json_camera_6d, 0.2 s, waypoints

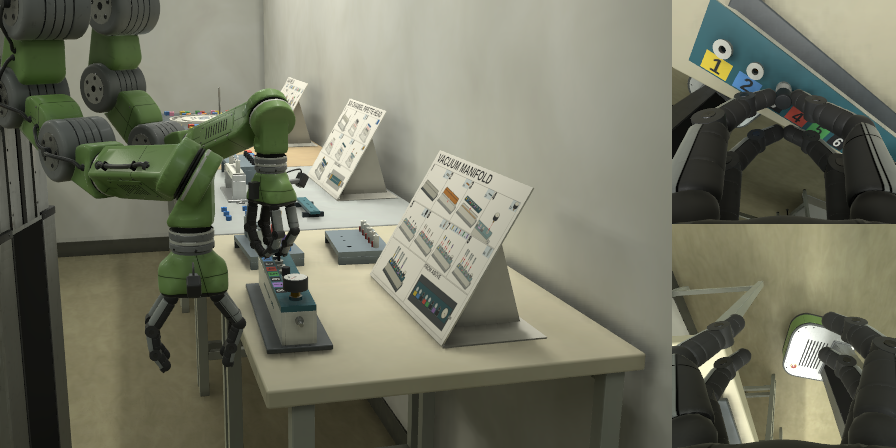R -192 179 1176, -1 97 23, -98 4 -20, 68, tips 18 -42 146, 18 42 146, -18 42 146, -18 -42 147. L -120 48 1607, 0 97 24, 71 17 -69, 10, tips 18 12 146, 18 -14 146, -18 -7 144, -18 7 144. Base. Camera 1384, 0 -97 -23
{"right": {"position": [-0.192, 0.179, 1.176], "rotation": [0.201, 0.228, -0.953, -0.980, 0.041, -0.197], "gripper": 0.068, "thumb": [0.018, -0.042, 0.146], "index": [0.018, 0.042, 0.146], "middle": [-0.018, 0.042, 0.146], "ring": [-0.018, -0.042, 0.147]}, "left": {"position": [-0.120, 0.048, 1.607], "rotation": [0.707, -0.164, 0.688, 0.707, 0.170, -0.686], "gripper": 0.010, "thumb": [0.018, 0.012, 0.146], "index": [0.018, -0.014, 0.146], "middle": [-0.018, -0.007, 0.144], "ring": [-0.018, 0.007, 0.144]}, "base": [0.000, 0.000, 0.000]}

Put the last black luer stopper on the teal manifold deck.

{"right": {"position": [-0.192, 0.179, 1.176], "rotation": [0.201, 0.227, -0.953, -0.980, 0.041, -0.197], "gripper": 0.068, "thumb": [0.018, -0.042, 0.146], "index": [0.018, 0.042, 0.146], "middle": [-0.018, 0.042, 0.146], "ring": [-0.018, -0.042, 0.147]}, "left": {"position": [-0.121, 0.055, 1.609], "rotation": [0.706, -0.164, 0.689, 0.708, 0.169, -0.686], "gripper": 0.000, "thumb": [0.018, 0.005, 0.143], "index": [0.018, -0.004, 0.143], "middle": [-0.018, -0.003, 0.143], "ring": [-0.018, 0.004, 0.143]}, "base": [0.000, 0.000, 0.000]}
